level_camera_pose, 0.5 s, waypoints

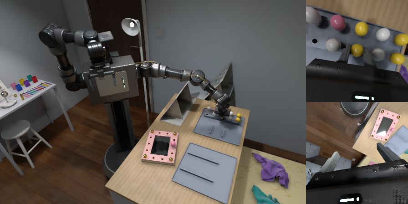R -307 548 933, 0 100 0, 96 0 27, 110. L 498 1055 1215, 22 88 42, 89 -1 -45, 36. Base. Camera 1100, -4 59 81, 100 6 0
R423637483500600500596500527110 L624764554522588542589499455036 B500500500

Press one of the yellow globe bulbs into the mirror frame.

L624757553521588542589500454023
